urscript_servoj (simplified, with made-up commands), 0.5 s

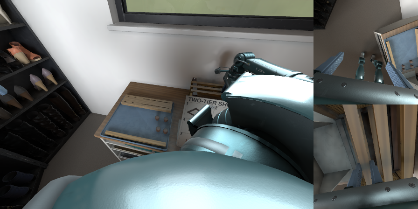R joints 107 117 -108 85 -97 88 -66, 175 -678 188, -2 3 -100, 58 -81 -3, 21. L joints 121 28 -108 73 117 -96 42, 526 169 436, 0 0 -100, 0 -100 0, 110. Torso joints 423. Base. Head -42 47. Camera 88 -53 611, 51 -46 -73, -67 -74 0
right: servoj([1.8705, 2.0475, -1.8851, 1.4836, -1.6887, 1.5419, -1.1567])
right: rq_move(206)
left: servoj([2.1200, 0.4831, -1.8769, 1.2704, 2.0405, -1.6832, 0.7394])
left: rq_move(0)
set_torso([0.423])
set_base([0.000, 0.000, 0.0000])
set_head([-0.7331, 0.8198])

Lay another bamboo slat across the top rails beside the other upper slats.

right: servoj([1.8680, 2.0731, -1.8979, 1.5174, -1.7073, 1.4945, -1.1449])
right: rq_move(255)
left: servoj([2.1196, 0.4805, -1.8769, 1.2680, 2.0406, -1.6837, 0.7394])
